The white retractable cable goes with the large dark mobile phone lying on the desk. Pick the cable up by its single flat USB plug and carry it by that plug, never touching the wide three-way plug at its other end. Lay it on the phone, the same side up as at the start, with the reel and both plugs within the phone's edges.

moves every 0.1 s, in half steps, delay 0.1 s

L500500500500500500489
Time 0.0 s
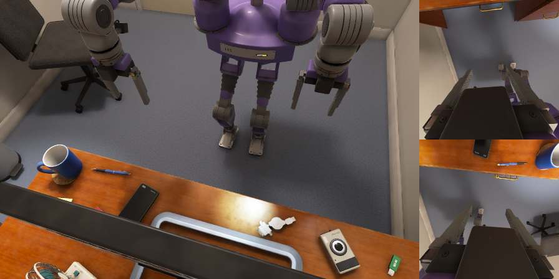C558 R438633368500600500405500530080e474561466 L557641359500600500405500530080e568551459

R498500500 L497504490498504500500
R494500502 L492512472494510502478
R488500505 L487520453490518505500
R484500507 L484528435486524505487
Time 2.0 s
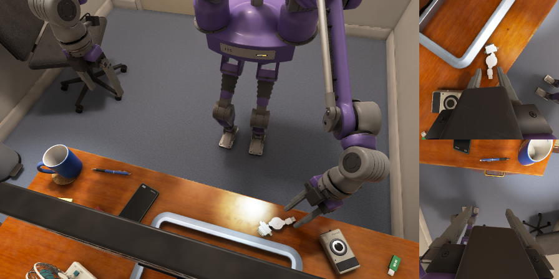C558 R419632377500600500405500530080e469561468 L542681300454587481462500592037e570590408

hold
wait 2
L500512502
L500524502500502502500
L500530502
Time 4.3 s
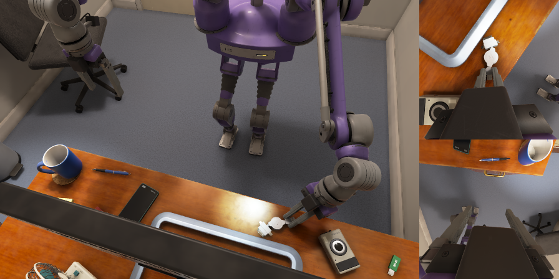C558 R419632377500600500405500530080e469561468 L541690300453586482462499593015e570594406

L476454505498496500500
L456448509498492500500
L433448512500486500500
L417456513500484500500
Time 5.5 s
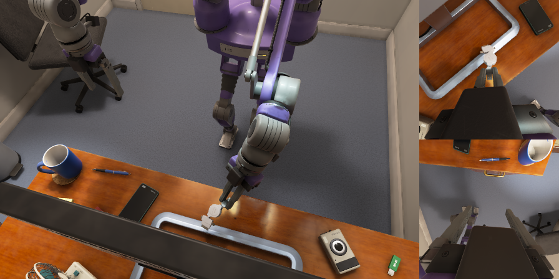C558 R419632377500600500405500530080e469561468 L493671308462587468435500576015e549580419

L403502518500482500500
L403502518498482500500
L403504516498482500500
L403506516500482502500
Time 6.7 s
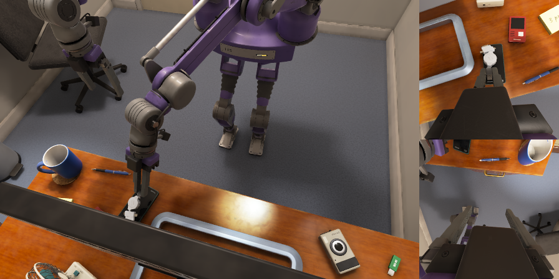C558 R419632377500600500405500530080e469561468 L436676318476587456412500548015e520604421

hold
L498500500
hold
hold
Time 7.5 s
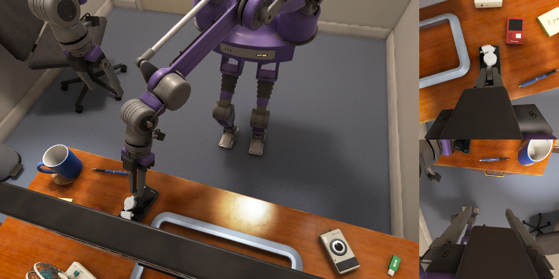C558 R419632377500600500405500530080e469561468 L435679318476586455412500547015e519606421

L507538510500500498500
L507534510
L504530508
L502522506
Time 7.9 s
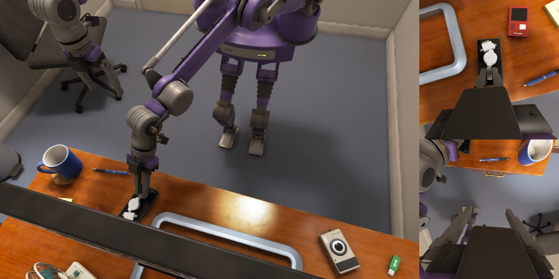C558 R419632377500600500405500530080e469561468 L436686320477586455412501547015e519606421

L500516502
L500508500
hold
hold
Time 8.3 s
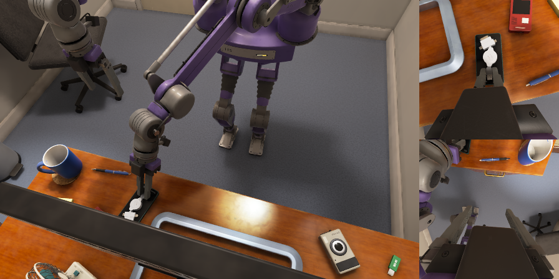C558 R419632377500600500405500530080e469561468 L436689321477586455412501547015e519607421

L500500500500500500517
hold
hold
hold
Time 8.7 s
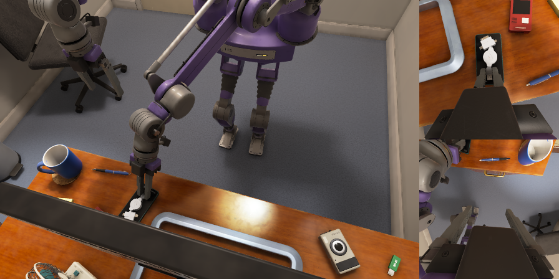C558 R419633377500600500405500530080e469561468 L436689321477586455412501547029e519607421

hold
hold
L500496502
L502488502
L504470504
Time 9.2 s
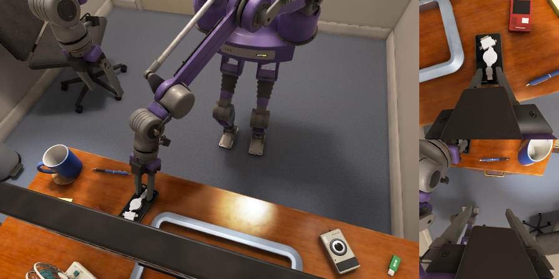C558 R419633377500600500405500530080e469561468 L436688321477586455412501547032e519606421

L506450508
L509430513
L515412519
L521414523
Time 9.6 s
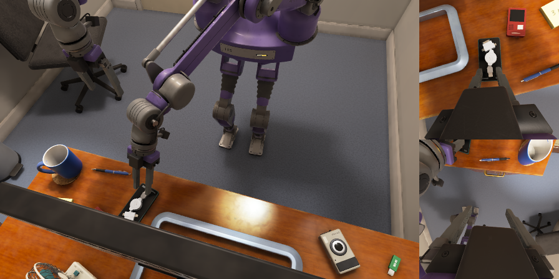C558 R419633377500600500405500530080e469561468 L437676323477586455412501547032e523595424

L524432525
L519454519
L511474513
L506488508
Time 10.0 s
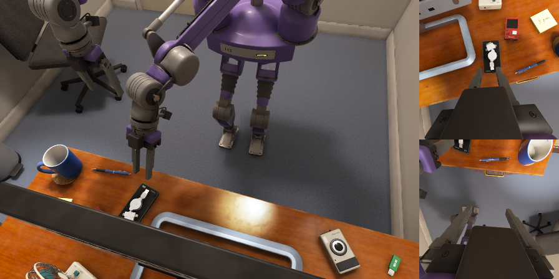C558 R419632377500600500405500530080e469561468 L442663328477586455412501547032e527585429

hold
hold
hold
hold
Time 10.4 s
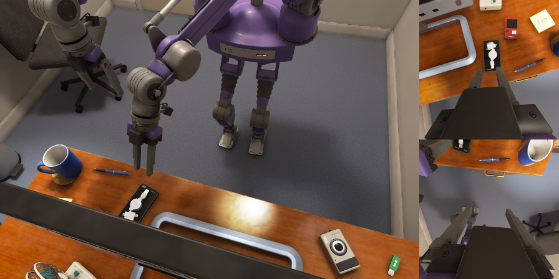C558 R419632377500600500405500530080e469561468 L442662328477586455412501547032e527584429

hold
hold
hold
hold
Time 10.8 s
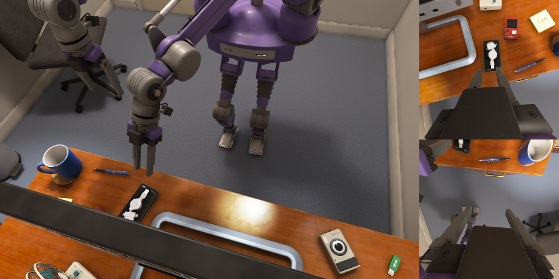C558 R419632377500600500405500530080e469561468 L442662328477586455412501547032e527584429

hold
hold
hold
hold
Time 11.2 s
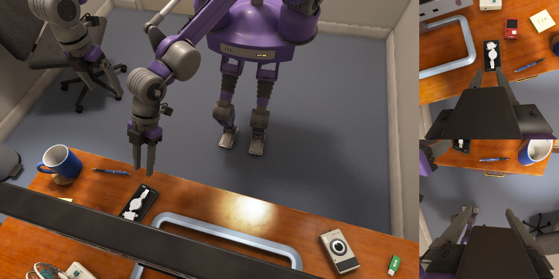C558 R419632377500600500405500530080e469561468 L442662328477586455412501547032e527584429

done
